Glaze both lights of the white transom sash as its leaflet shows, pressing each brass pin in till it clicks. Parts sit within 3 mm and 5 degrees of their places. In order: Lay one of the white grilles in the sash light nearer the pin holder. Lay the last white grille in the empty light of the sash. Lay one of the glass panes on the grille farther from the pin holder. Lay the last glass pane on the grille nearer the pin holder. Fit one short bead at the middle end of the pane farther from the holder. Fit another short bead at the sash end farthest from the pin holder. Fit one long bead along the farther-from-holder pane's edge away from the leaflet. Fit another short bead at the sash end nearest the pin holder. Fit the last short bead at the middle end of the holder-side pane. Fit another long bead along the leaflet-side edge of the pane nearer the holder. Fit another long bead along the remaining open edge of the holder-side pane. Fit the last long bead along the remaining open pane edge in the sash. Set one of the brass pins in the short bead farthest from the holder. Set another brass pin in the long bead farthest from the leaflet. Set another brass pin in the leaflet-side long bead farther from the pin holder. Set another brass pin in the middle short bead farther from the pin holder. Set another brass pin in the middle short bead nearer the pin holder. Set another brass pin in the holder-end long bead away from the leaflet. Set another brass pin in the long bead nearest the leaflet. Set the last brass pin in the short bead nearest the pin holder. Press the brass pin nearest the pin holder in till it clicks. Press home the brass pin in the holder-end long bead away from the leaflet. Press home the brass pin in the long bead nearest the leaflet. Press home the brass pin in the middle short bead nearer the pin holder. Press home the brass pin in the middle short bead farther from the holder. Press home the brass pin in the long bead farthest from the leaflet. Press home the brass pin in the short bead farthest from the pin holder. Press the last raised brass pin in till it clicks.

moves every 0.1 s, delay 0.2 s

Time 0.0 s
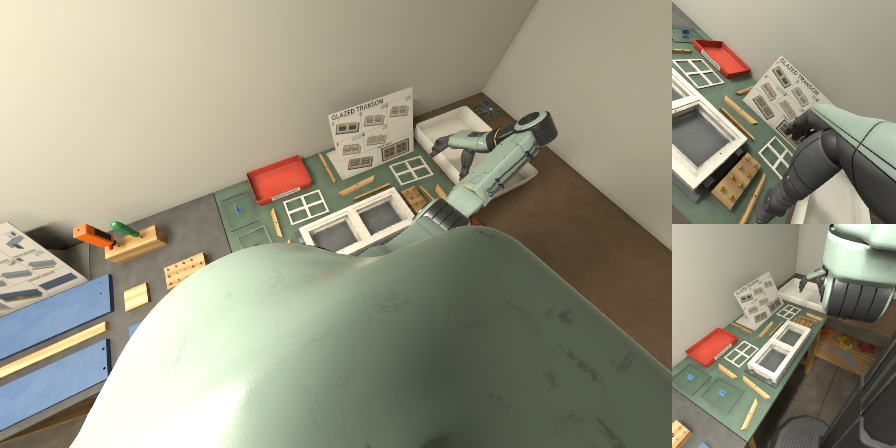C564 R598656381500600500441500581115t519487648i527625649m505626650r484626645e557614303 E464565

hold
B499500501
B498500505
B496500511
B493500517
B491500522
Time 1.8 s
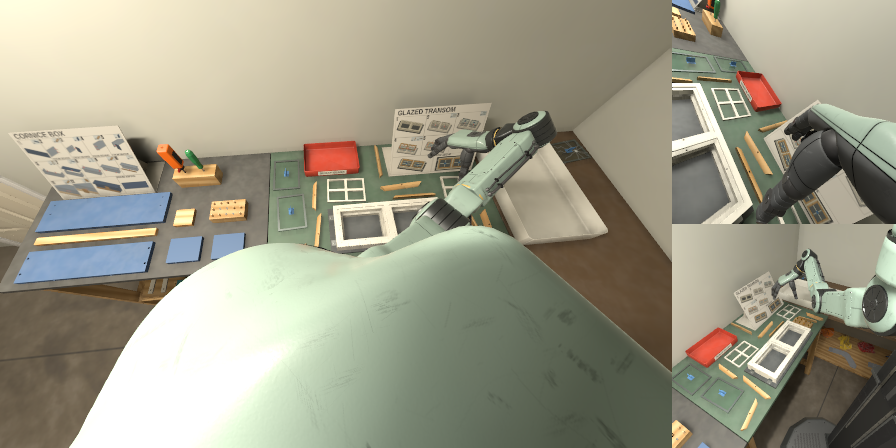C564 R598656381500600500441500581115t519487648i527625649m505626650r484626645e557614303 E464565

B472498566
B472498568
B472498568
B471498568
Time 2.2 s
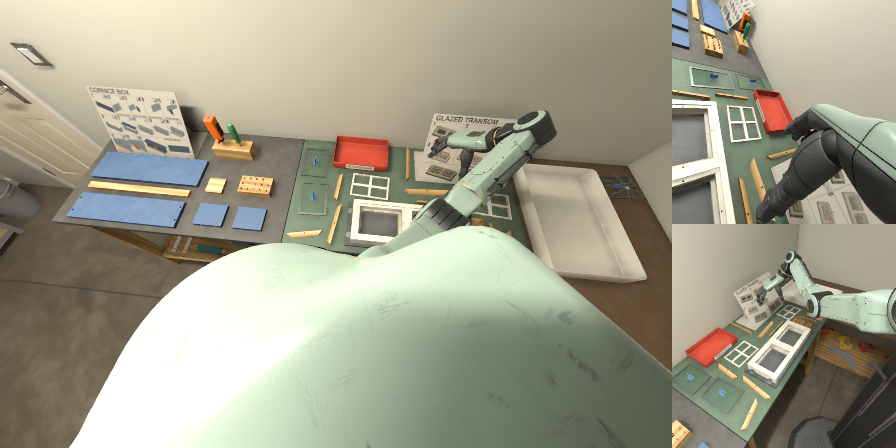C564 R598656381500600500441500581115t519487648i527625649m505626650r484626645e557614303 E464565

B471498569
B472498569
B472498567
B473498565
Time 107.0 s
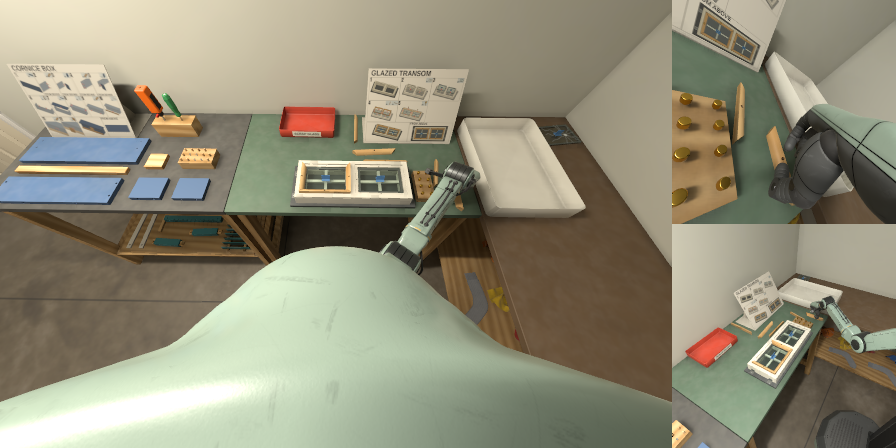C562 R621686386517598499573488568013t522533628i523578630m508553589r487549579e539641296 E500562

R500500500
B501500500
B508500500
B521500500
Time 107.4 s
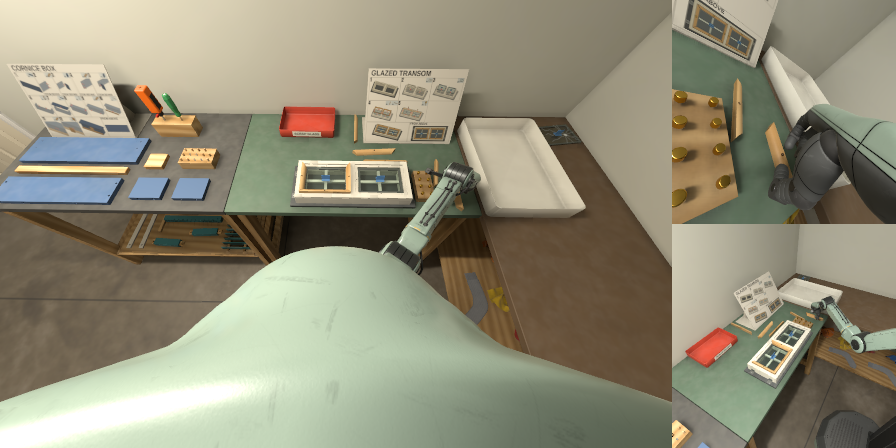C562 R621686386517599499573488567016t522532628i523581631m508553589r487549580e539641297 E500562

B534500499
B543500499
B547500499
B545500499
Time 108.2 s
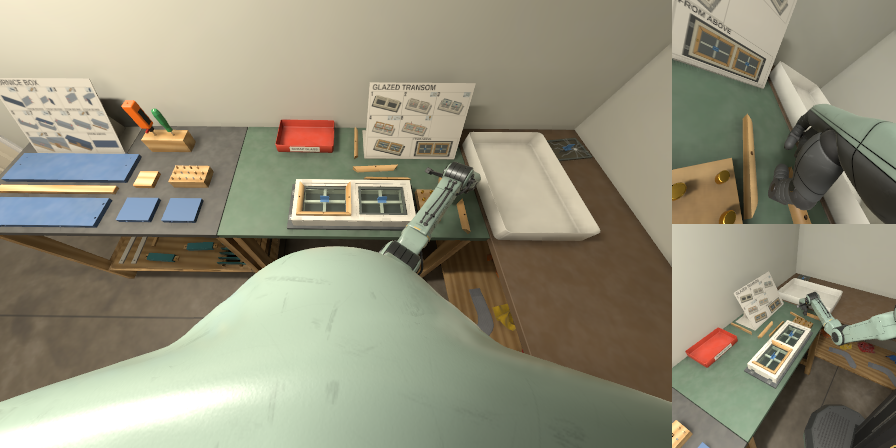C562 R621687385517599498573489567016t522532628i523581631m508553589r487549580e539641297 E500562

hold
hold
hold
hold
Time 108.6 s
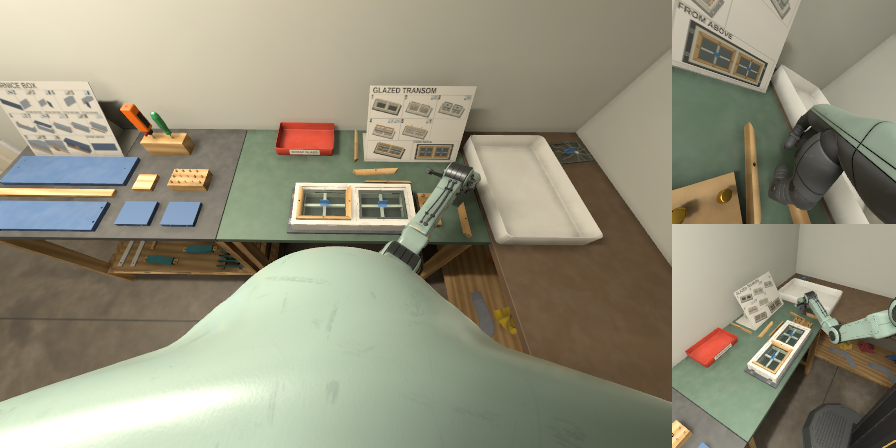C561 R621686386517599499573488567016t522532628i523581631m508553589r487549580e539641297 E500562

hold
hold
R501495494500505501500
R503492488500510503500
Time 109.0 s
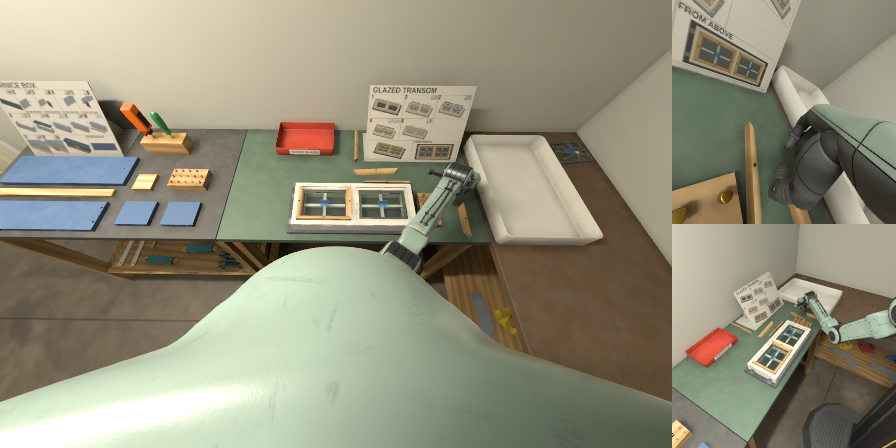C562 R621686386517599499573488567016t522532628i523581631m508553589r487549580e539641297 E500562

R506493480500517505500
R508495472500524506500
R509496467501528507500
R510498466502530507500
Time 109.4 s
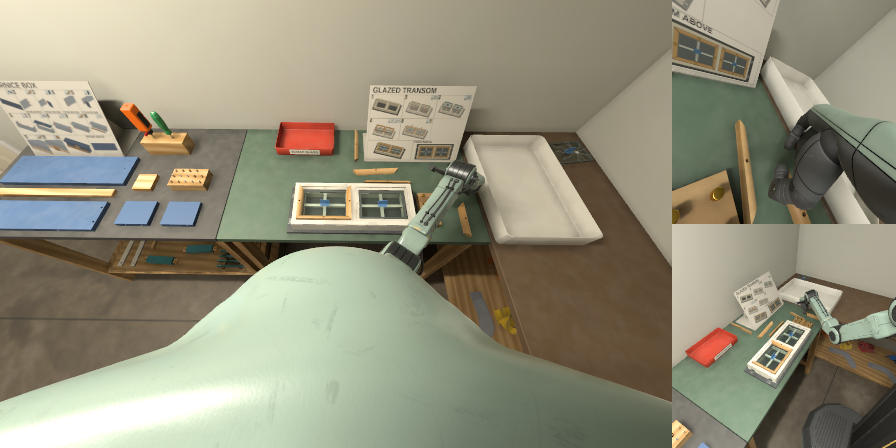C562 R623684379511599496585492551016t522532628i523581631m508553589r487549580e539641296 E500562

R510501466502529507500
R508503468502527507500
R506505475502521505500
R504505484501514503500
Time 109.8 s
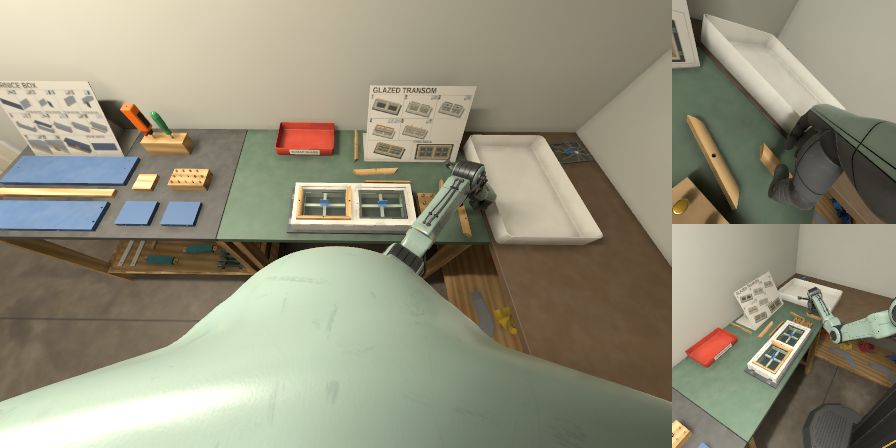C562 R626683364499600498599501510016t522532628i523581631m508553589r487549580e541641294 E500562

R502504492
R501501498499502500500
hold
hold
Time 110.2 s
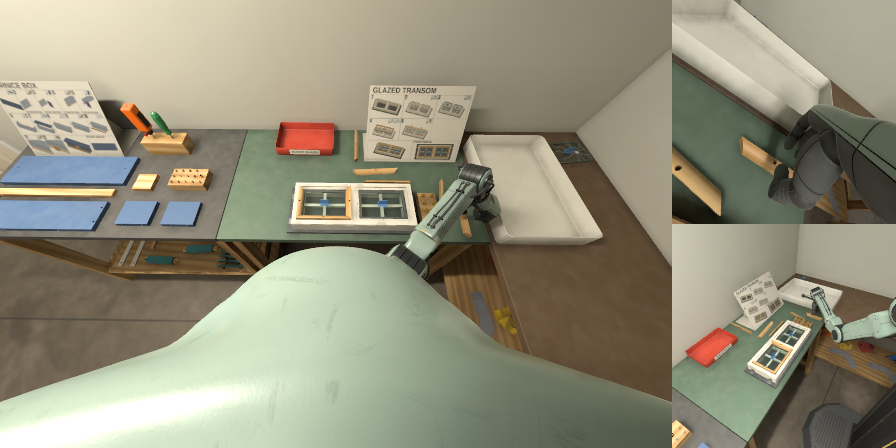C562 R628685358495600501600505492016t522532628i523581631m508553589r487549580e542641294 E500562

R500508499
R500517498
R500521498
R500520499t500501500i500498500
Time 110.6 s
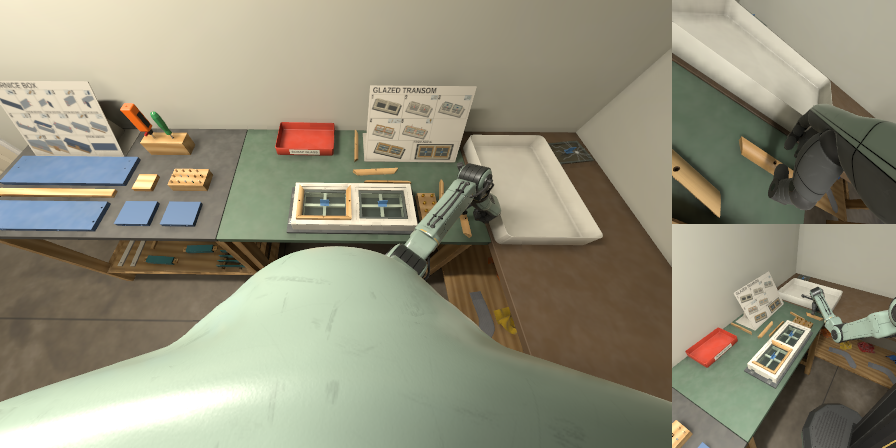C562 R628688358495600500600505492016t522532628i523581631m508553589r487549580e542641293 E500562

R500517500t500505500i500495500
R500512500i500495500
R500506500i501495500
Ri501495500
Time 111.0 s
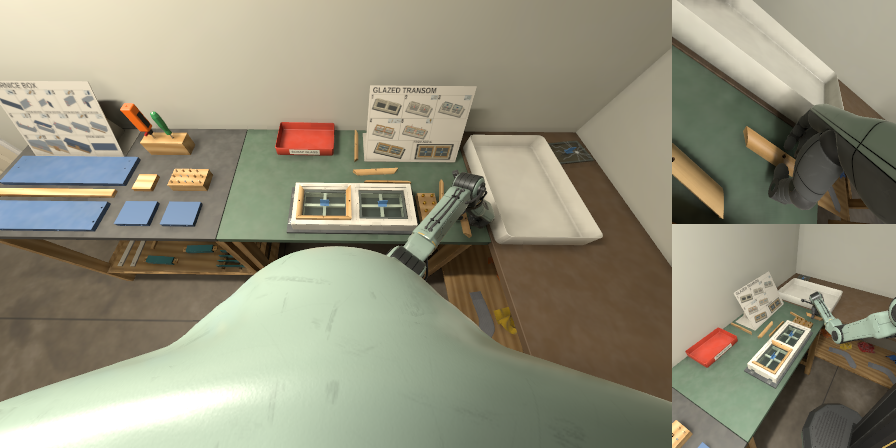C562 R628696358495600500600505492012t522534628i523578631m508553589r487549580e541642293 E500562

Rt500501500i501495500
Rt500502500i501495500
Rt500503500i500495500
Rt500499500i500499500
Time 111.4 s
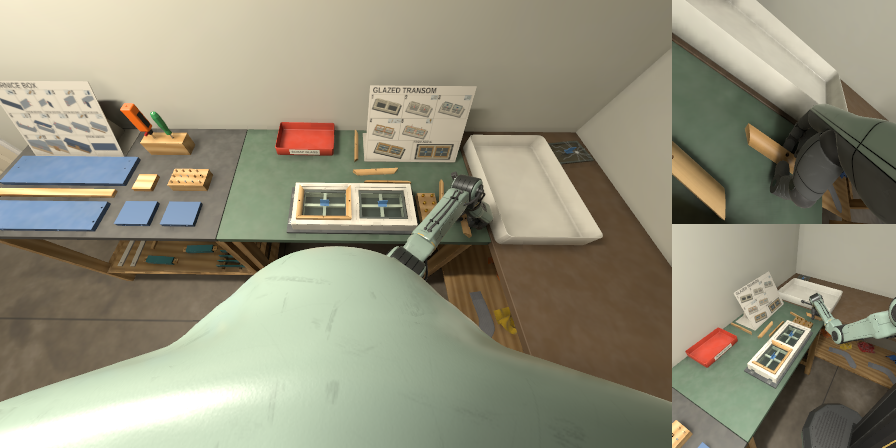C562 R628697358495600500600505492006t522537628i524572631m508553589r487549580e541642293 E500562

Rt500501499i500498498m500500499r500500499
Rt501503498i501496497m500500496r500500496
hold
Rt500505498m500500496r500500496
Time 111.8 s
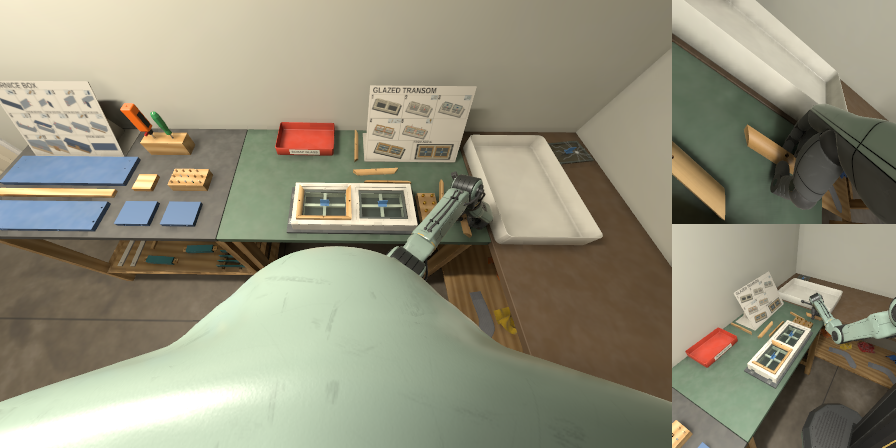C562 R628697358495600500600505492005t522537629i524570630m508553589r487549579e541642293 E500562

Ri500496499m500500496r500500497
Rm500500496r500500497
R500499500m500500496r500500497
R500496500t501505498m500500496r500501497
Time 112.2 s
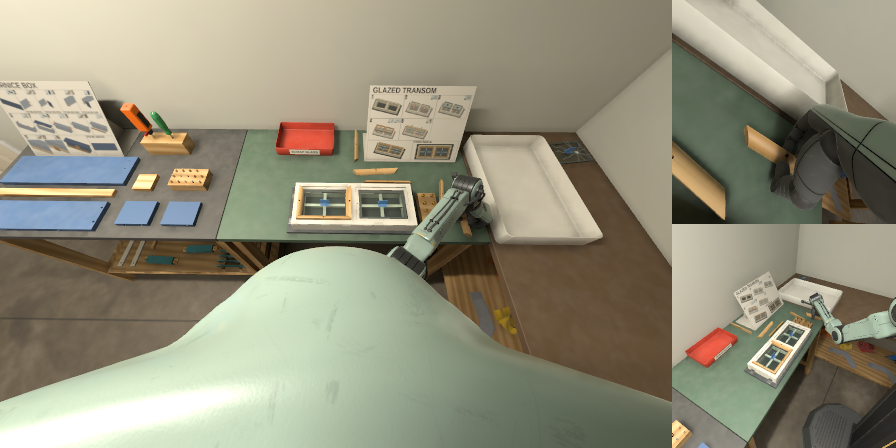C562 R628697358495600500600505492005t522537628i524570631m508553582r487549574e541642293 E500562

R500491500
R499487500m500500497r500501497
R496484501
R486478503m500501498r500501497
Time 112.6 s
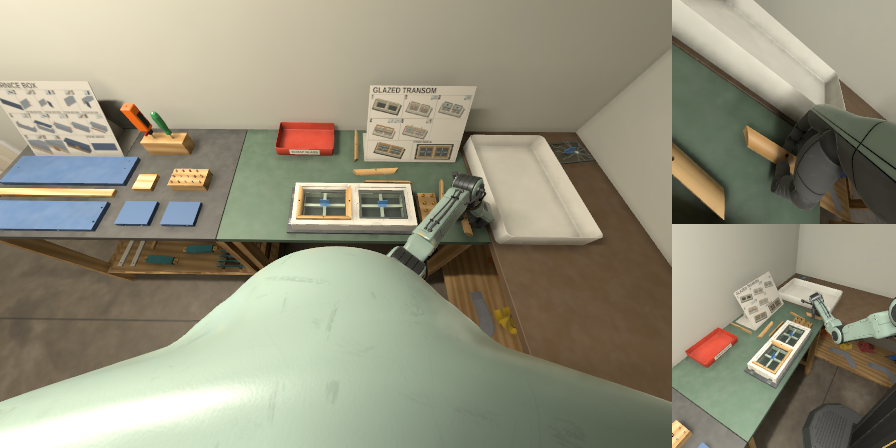C562 R628694358495600500600505492005t522537629i524570631m508553579r487550571e541642293 E500562

R474474504
R460474507
R449478509500499500500
R442483511
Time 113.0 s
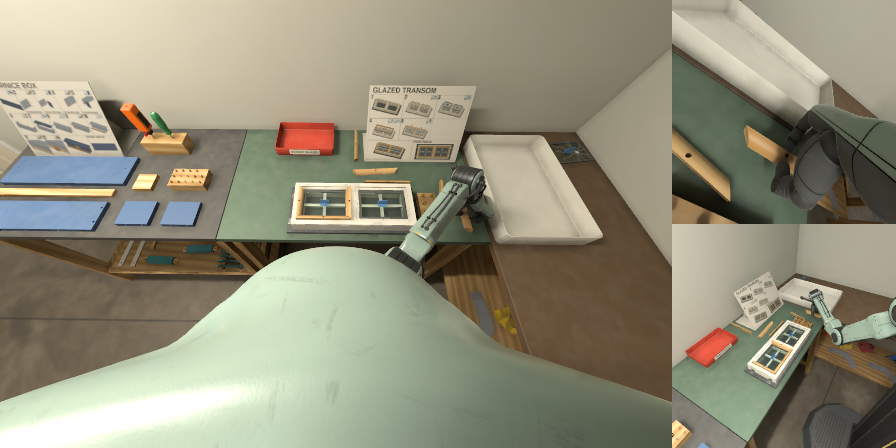C562 R620684359496600501600504492005t522537629i524570631m508554576r487551568e536645293 E500562

R440487511
R440491511499499500500
R441494511
R445497510
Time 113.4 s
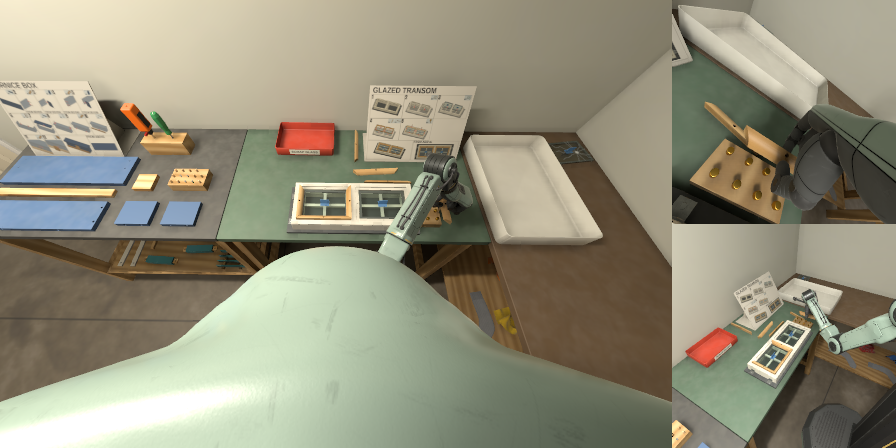C562 R595677364497600501600503493005t522537629i524570631m508554576r487551568e524650292 E500562

R452499509
R465502506500500500500
R477503504
R489503502
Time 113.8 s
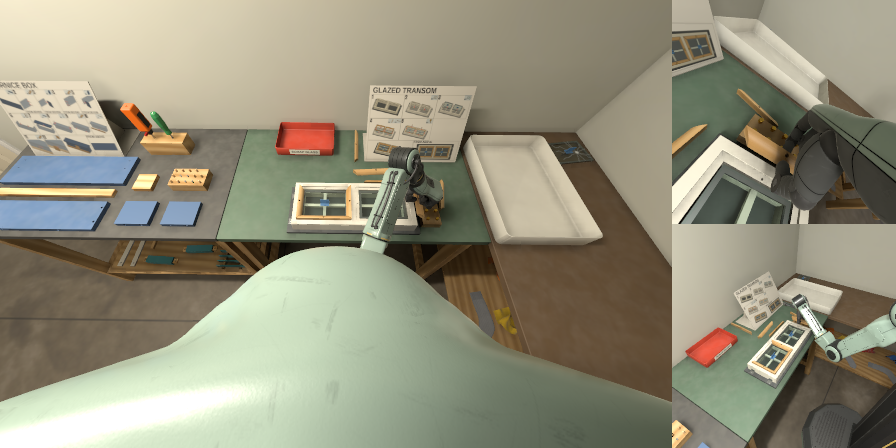C562 R573676368497600501600503494005t522537629i524570631m508554576r487551568e515652291 E500562

hold
R500501500500499501500
R500500500
hold
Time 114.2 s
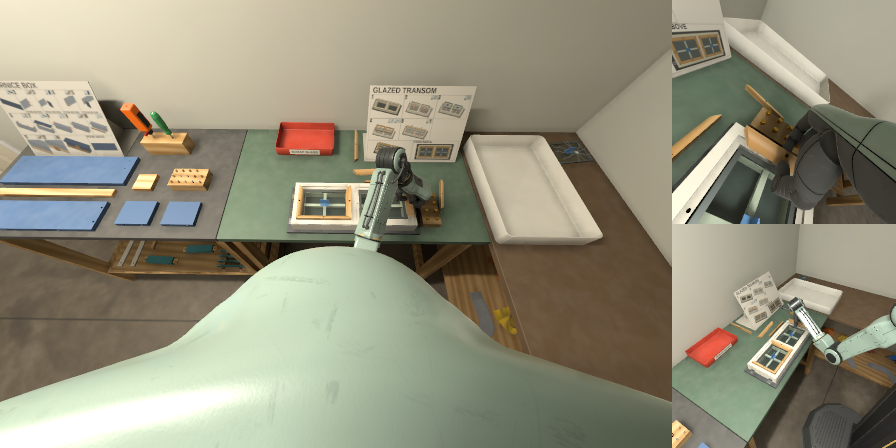C562 R569677369498600501600502494005t522537629i524570631m508554576r487551568e514652291 E500562

R500500500
R500504500499500500500
R501509499498499500500
R501511499498499500500
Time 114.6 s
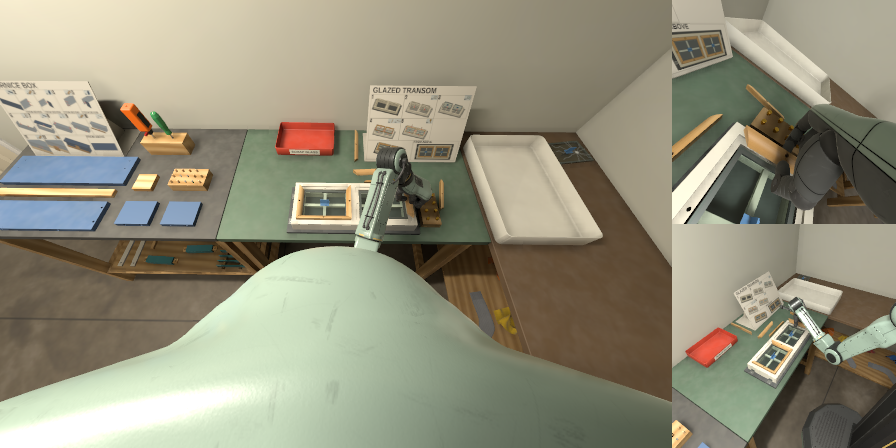C562 R569677369497600500600503495005t522537629i524570631m508554576r487551568e514652291 E500562

R500510500
R500508500
R500505500
R500502502
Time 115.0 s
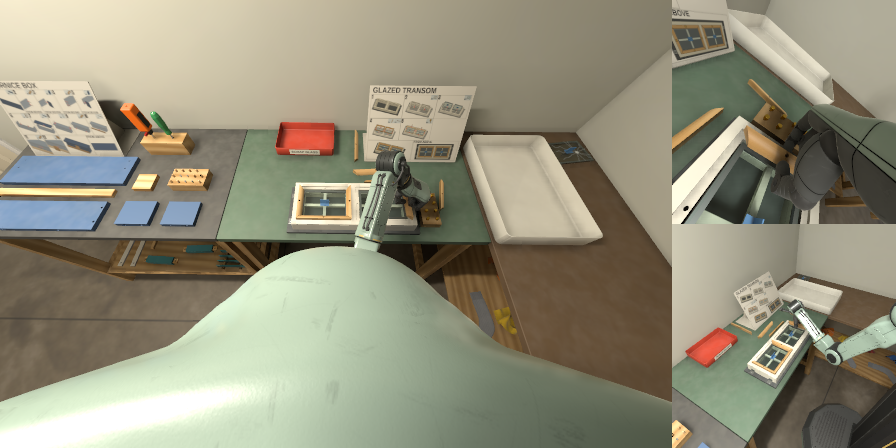C562 R569682369497600498600503496005t522537629i524570631m508554576r487551568e514653290 E500562

R500500503
R500500502502499500500
R500500500503500500500t501504499i501497499r500501500
R500500499502500500500t500501500i500499500r500501500
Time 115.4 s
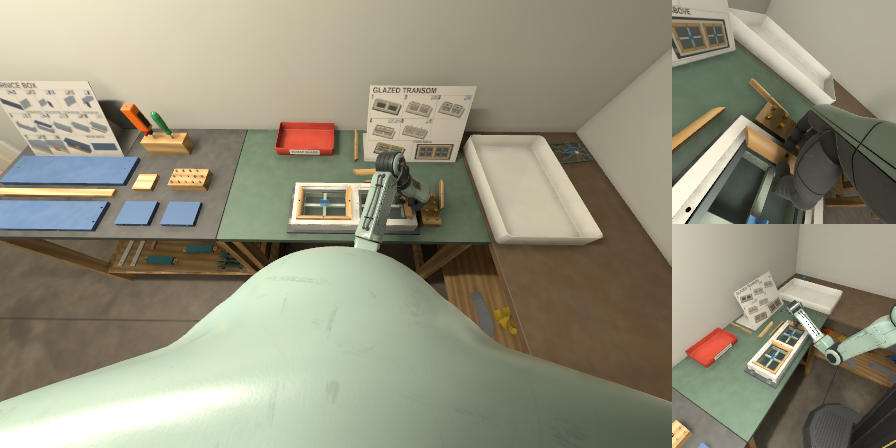C562 R569683369497600500600503496005t522537629i524570631m508554576r487551568e513653290 E500562

R500500500501500500500t500499500i500501500r500499500
Rr500499500
Rt500498500i500502500
Rt500496500i499506500m500499505r500499504
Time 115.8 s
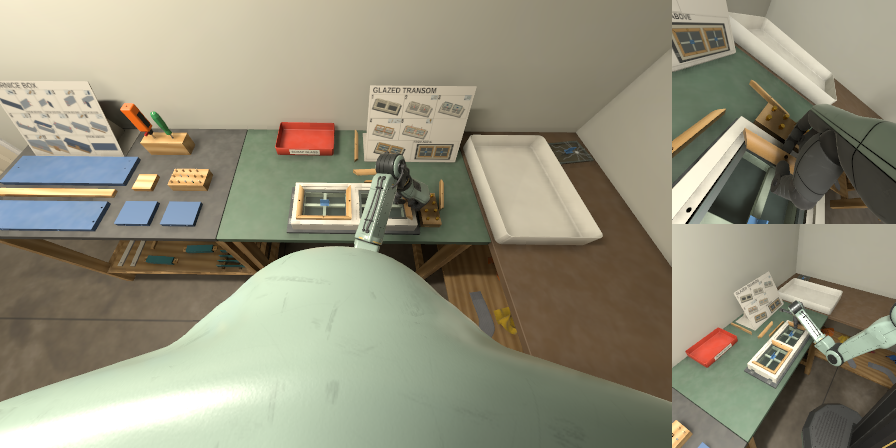C562 R569683369497600502600503496006t522537629i524570631m508554576r487551568e513653289 E500562

Rt500495500i499507500m500498508r500499506
Rt500498500m500498509r500500508
Rt500501500m500500507r500499507
Rm500501505r500499506
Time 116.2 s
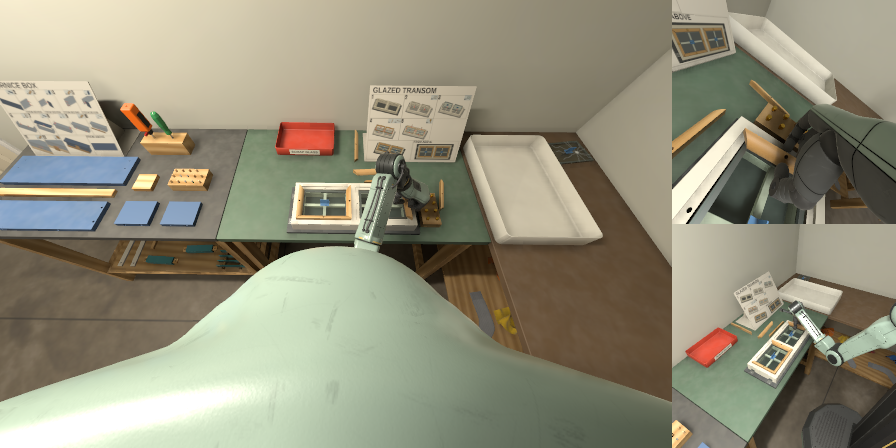C562 R569682369497600502600503496012t522533629i523577631m508552584r487550574e513653289 E500562

Ri500501500
R502500500
R504500500i500501499m500500501
R506500500
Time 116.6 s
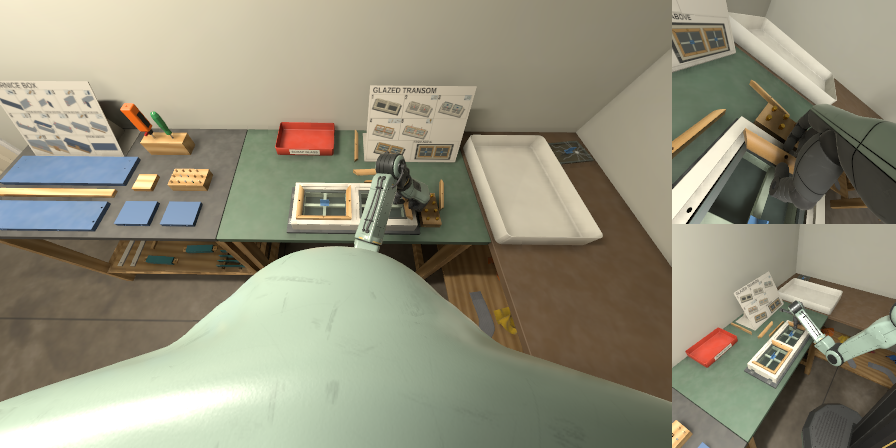C562 R569682369497600502600503496012t522534629i523578631m508553589r487549579e513653289 E500562

R506500500
R503499500
R501499500i500500501
Rt500502499
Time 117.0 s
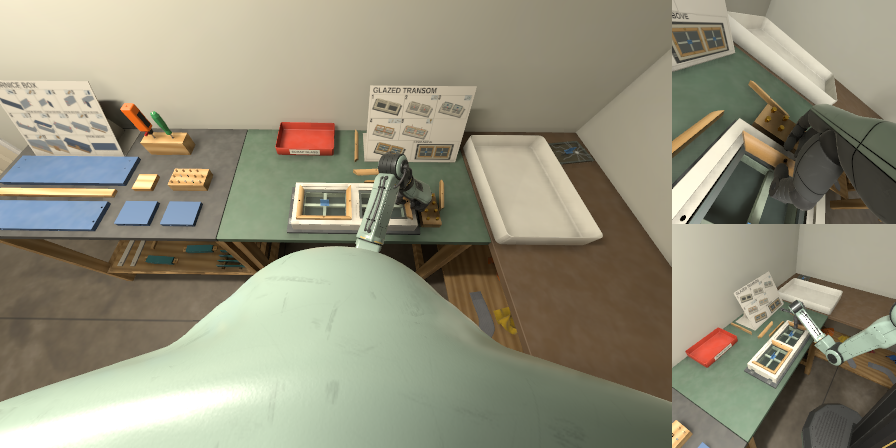C562 R571682369497600502600503496013t522533630i523579630m508552589r487549579e514653289 E500562

Rt500502499
hold
Rt500503499
Rt500504498
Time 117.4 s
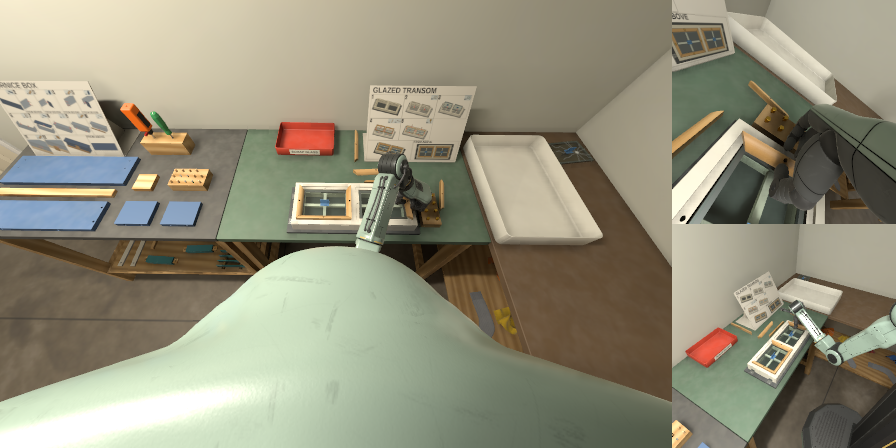C562 R571682369497600502600503496014t522533629i523579631m508552589r487549579e514653289 E500562

R501499500500500501500
R497498500500500508500t501504498
R494497501501500514500
R493498501501500510500
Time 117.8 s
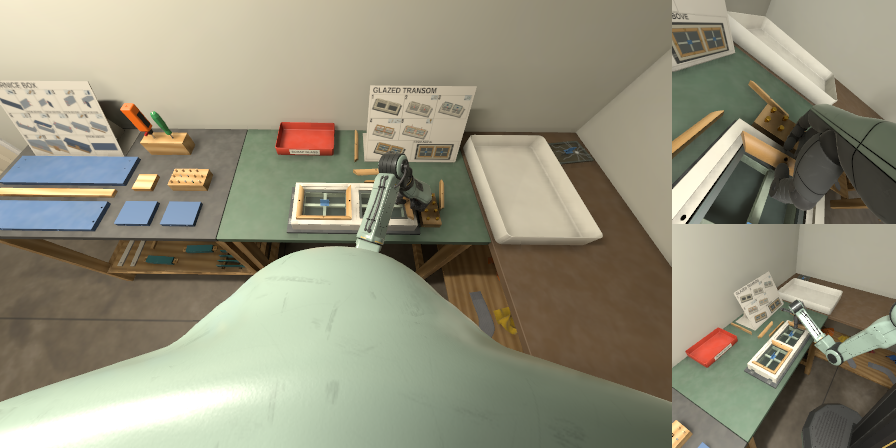C562 R570682369492600502600508496011t522535628i523579631m508552589r487549579e515653290 E500562

R494499500t500499501
R493500500t500498501
R494500500
hold
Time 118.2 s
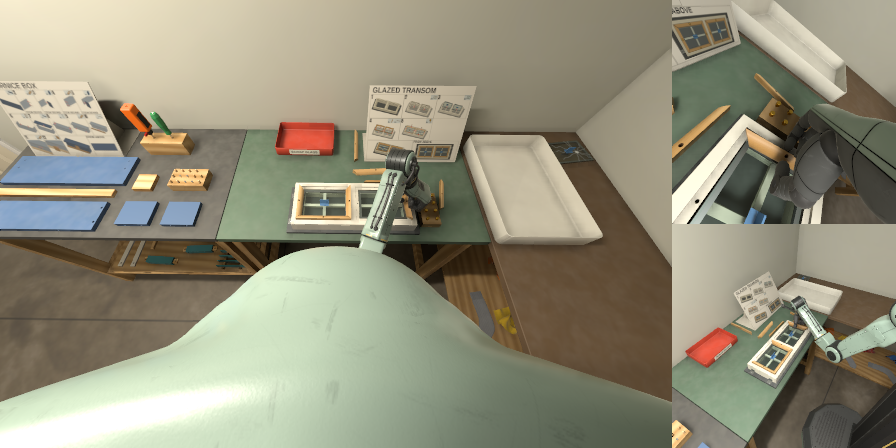C562 R566682370484599503599516496011t523535628i523579631m508552589r487549579e516652291 E500562

hold
R505501499499500497500
R509502499499500493500
R509502499500500492500
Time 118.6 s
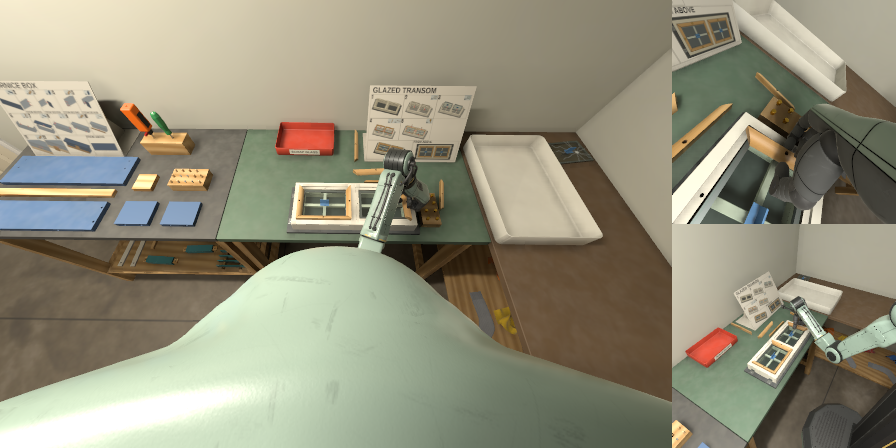C562 R567682370485599502599515496012t522535628i523579631m508552589r487549579e516652291 E500562

R508501500500500493500
R506501500500500495500
R504501500500500496500
R501501500
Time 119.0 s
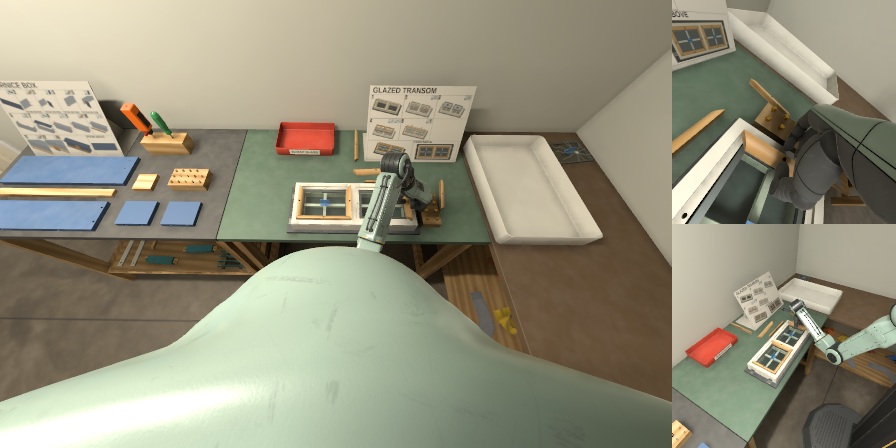C562 R571682369495600502600505496012t522534628i523578631m508552589r487549579e515653290 E500562

R500501500
hold
hold
R500492500t499498501i499502500
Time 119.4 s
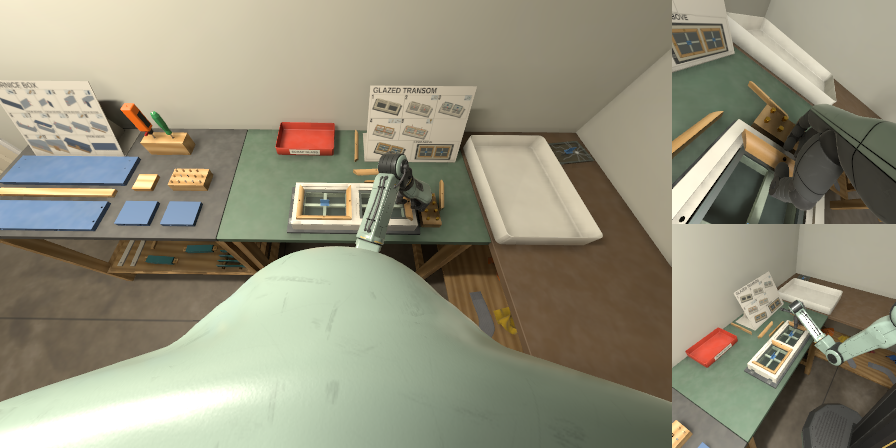C562 R571682369497600502600503496012t523534628i523578631m508552589r487549579e514653289 E500562

R502484501t499497501
R508484504500501500500t500498500
R517490507500502500500
R531496514499504499500
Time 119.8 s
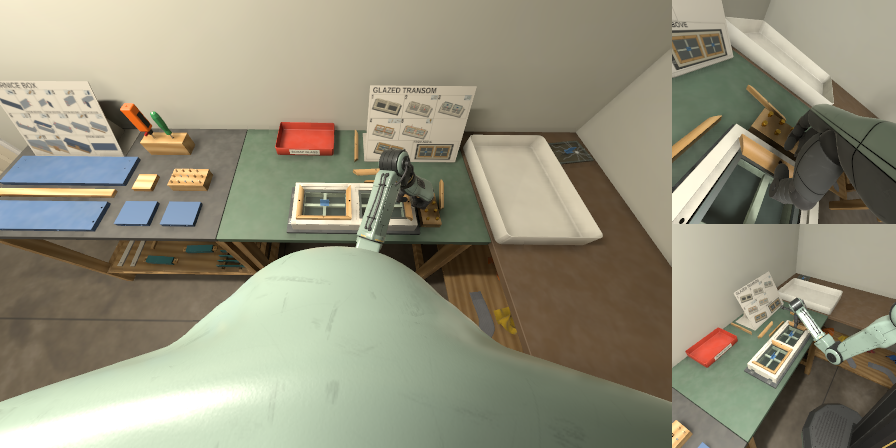C562 R572677370498600502600503495015t522532629i523580631m508552589r487549579e515652292 E500562

R544500520499506498500
R548503521500507498500
R548505521500506497500
R543507518500506497500
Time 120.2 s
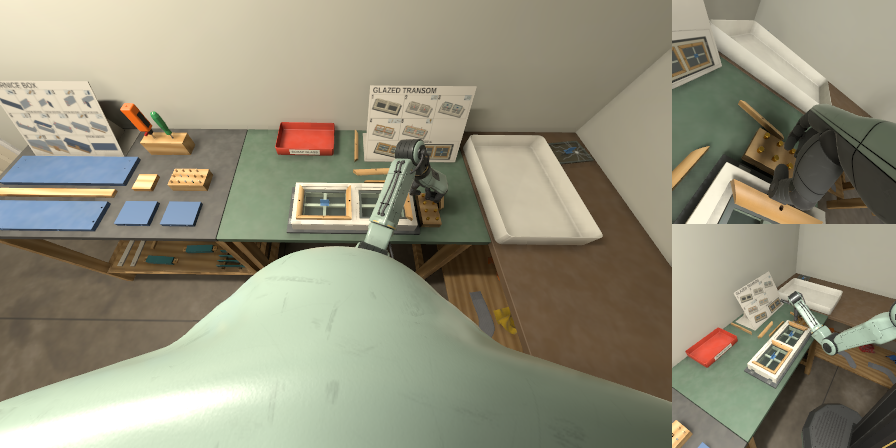C562 R592677378499600500599501486015t522532629i523580631m508552589r487549579e524644302 E500562

R536508515500505498500
R532509514500504498500
R527511513500504498500
R520514510501503498500
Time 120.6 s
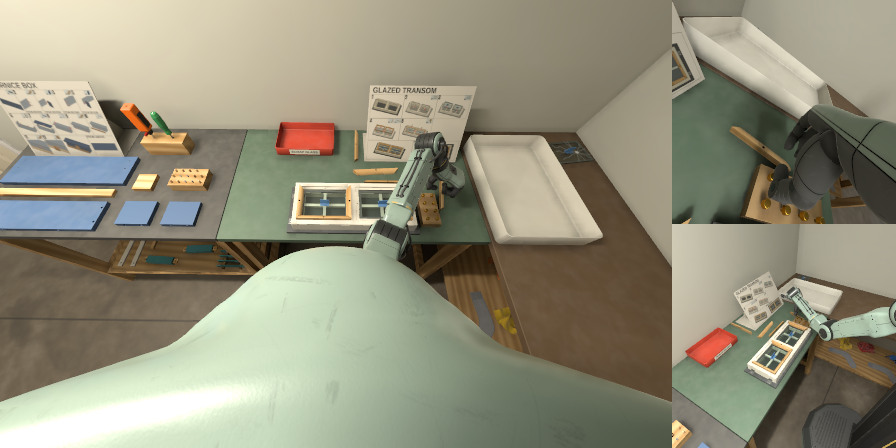C562 R606681384501600499598499480015t522532629i523580631m508552589r487549579e534632312 E500562

R512512505
R505506502
R501501500500500499500
R499500500
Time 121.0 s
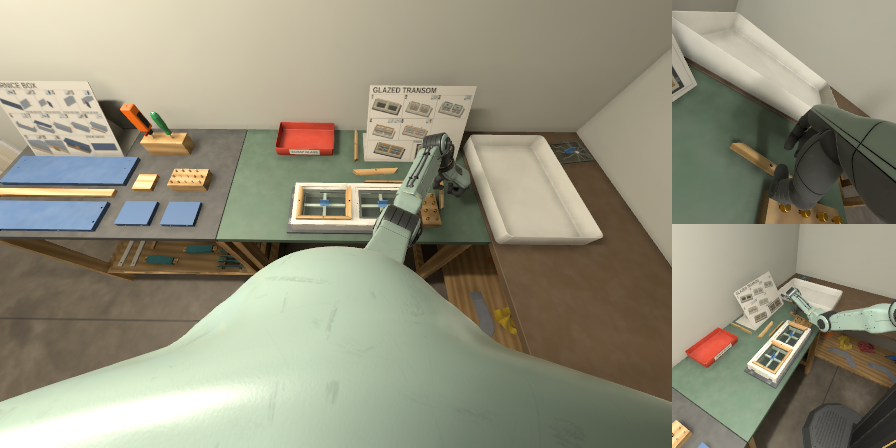C562 R613685387503600499597497477015t522532629i523580631m508552589r487549579e538626316 E500562

hold
hold
hold
R500508500
R500517500
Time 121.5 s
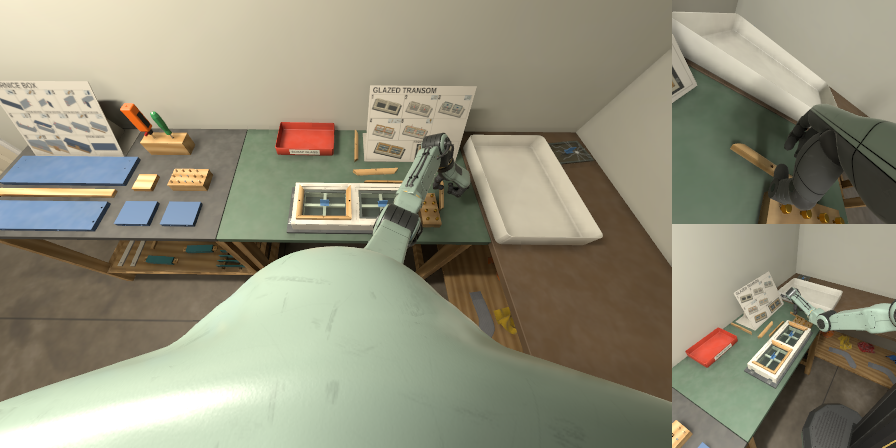C562 R613685387503600499597497477015t522532629i523580631m508552589r487549579e538626316 E500562

R500521500
R500520501t500502500i500498499
R500516501t500505500i501494500
R499513499
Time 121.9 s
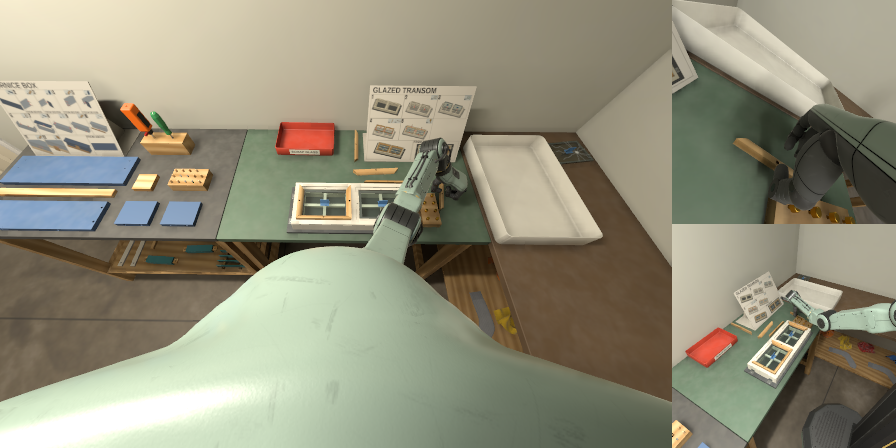C562 R613693387503600499597497477015t523532628i523580631m508552589r487549579e538625317 E500562

Ri501495500
Ri501495500
R500501498t498502500i500495500
Rt498503500i500495500
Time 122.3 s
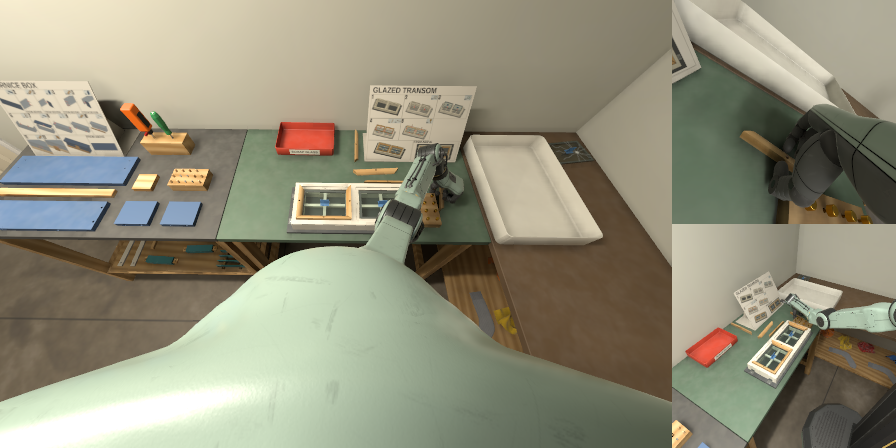C562 R612696388503600499597497477008t524536629i524574631m508552589r487549579e539624317 E500562

Rt498504500i500495500
Rt498501499i500499499
Rt499503498i501497498m500500498r500500498
Rt499504497i501496497m500499496r500500496
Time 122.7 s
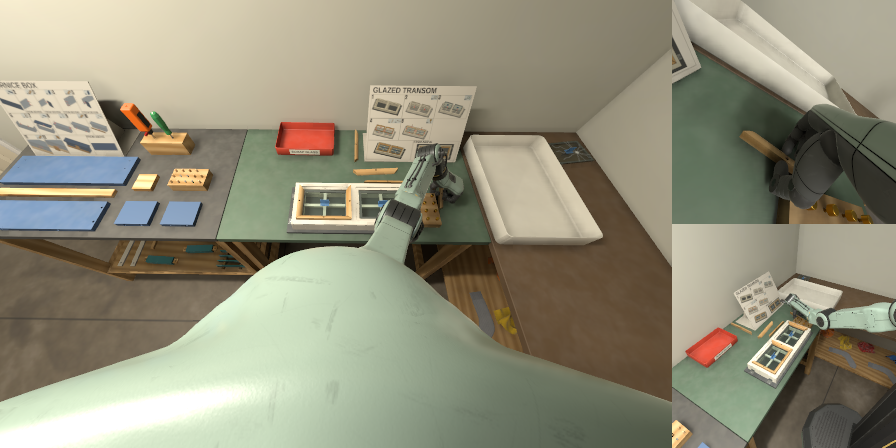C562 R612697388503600499597497477005t524537630i524570632m508552589r487549579e539624317 E500562

hold
Rt499505498i501495498m500500496r500500496
Rm500500496r500500497
Rm500500496r500500497
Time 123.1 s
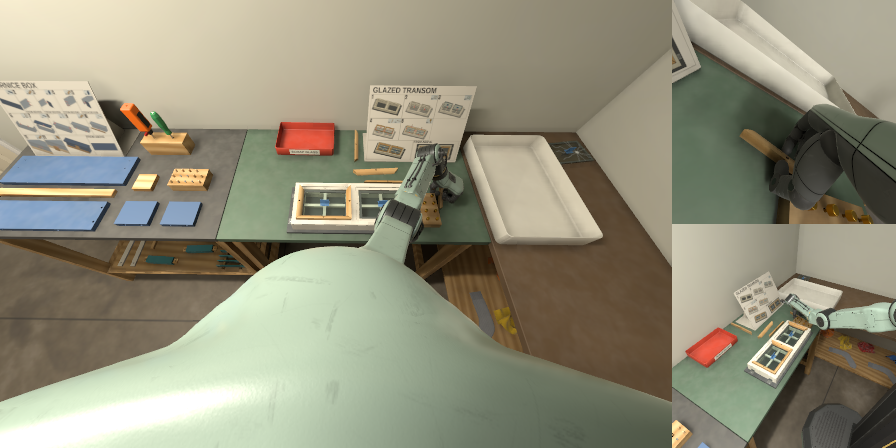C562 R612697387503600499597497477004t524537628i524570631m508552586r487549576e538624317 E500562

Rm500500496r500501497
R501497499
R501495499m500500496r500501497
R501493499
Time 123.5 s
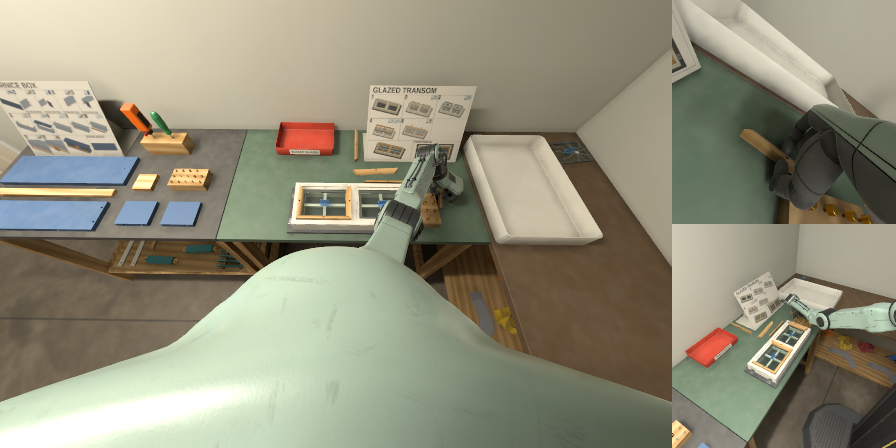C562 R612697387503600499597496477004t524537628i525569631m508552580r487549572e538624317 E500562

R500492499m500501497r500501497
hold
R500498499
hold
